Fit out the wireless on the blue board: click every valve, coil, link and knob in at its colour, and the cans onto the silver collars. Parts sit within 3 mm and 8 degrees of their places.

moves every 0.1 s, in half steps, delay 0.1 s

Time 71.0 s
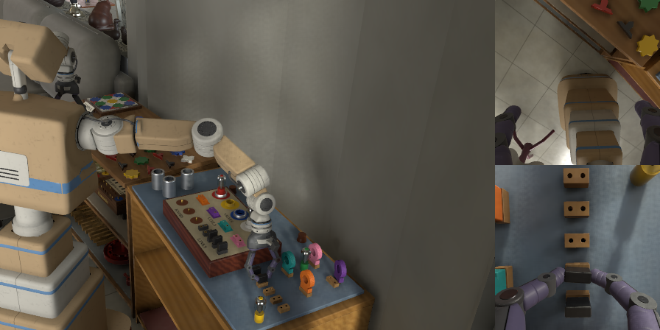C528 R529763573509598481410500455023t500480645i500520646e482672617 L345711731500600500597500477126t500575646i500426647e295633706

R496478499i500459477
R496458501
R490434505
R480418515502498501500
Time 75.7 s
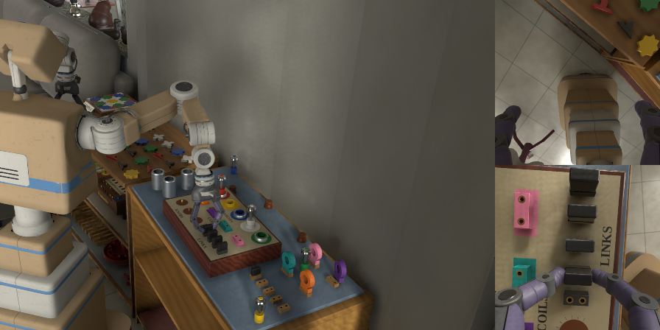C528 R486749613511598482413500450027t500478645i500522646e459663672 L345711731500600500597500477126t500575646i500426647e295633706

R510448489t500491501i500509501
R531446470i500507501
R555454453
R572472441i500501500
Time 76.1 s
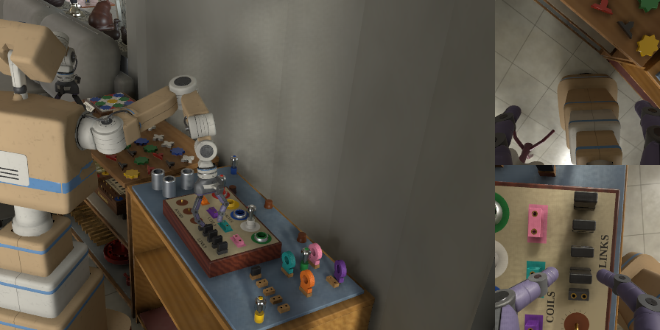C528 R491740609511598482413500450045t500469646i500531647e463656666 L345711731500600500597500477126t500575646i500426647e295633706

R578486435
R575498436t500499500
R575504436
R575516438501502498500
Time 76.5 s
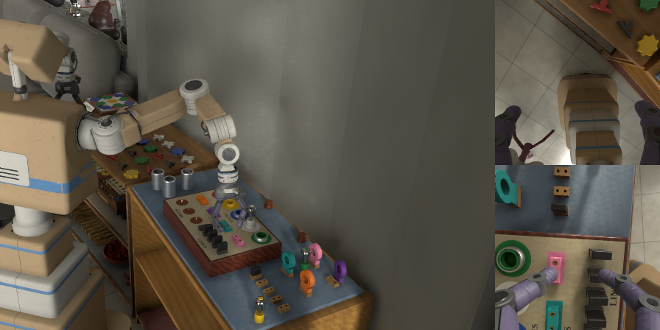C528 R505737597510598482413500450046t500469646i500531647e471656653 L345711731500600500597500477126t500575646i500426647e295633706

R572532441
R560554450
R546568462
R528566478
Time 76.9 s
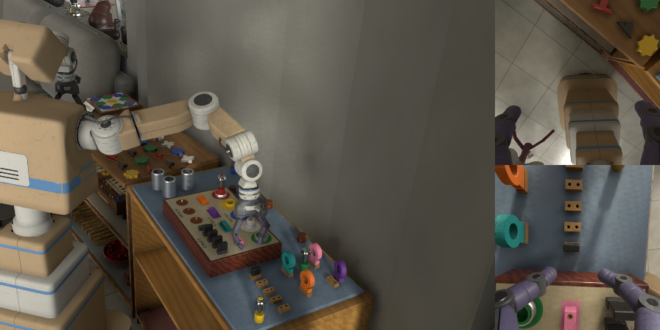C528 R520745585509598482413499451047t500468646i500531647e479660635 L345711730500600500597500477126t500575646i500426647e295633706

R511552491499500497500
R503528497
hold
R498498499
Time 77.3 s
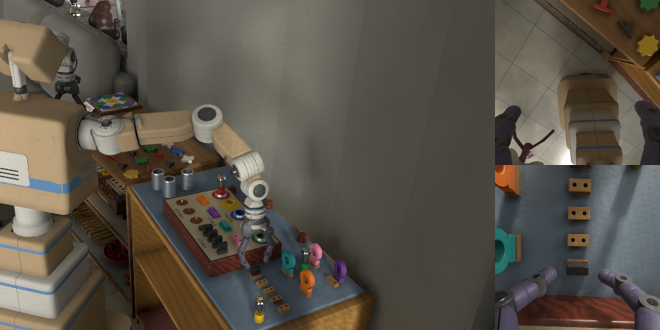C528 R525757582509598482413499451047t500468646i500531647e481666629 L345711731500600500597500477126t500575646i500426647e295633706

hold
R498500499t500505500i500495500
R496512499
R494524500i500495500
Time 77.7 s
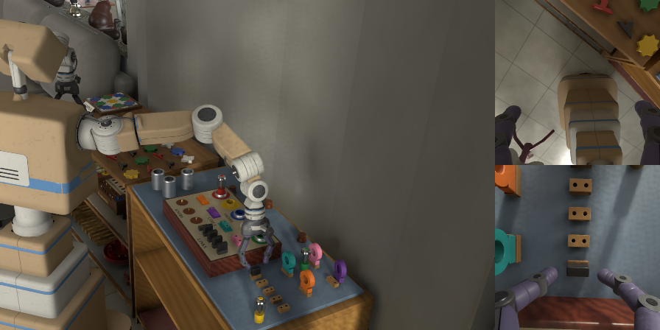C528 R525758582510598482413500451040t500471646i500528647e481667629 L345711731500600500597500477126t500575646i500426647e295633706

R496524501t500504500i500495500
R496518499t500504500i500495500
R497508497t500504500i500495500
Rt500504500i500495500
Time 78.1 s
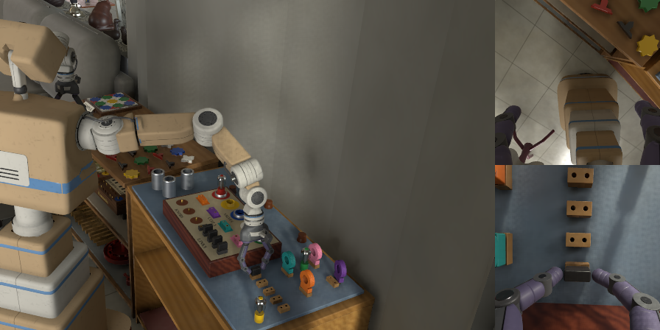C528 R524763582510598482413500451031t500476646i500524647e481669628 L345711731500600500597500477126t500575646i500426647e295633706

Rt500504500i500495500
Rt500501500i500499500
Rt500511496i500483493
Rt500522491i500467484
R498494499t500530485i500458475
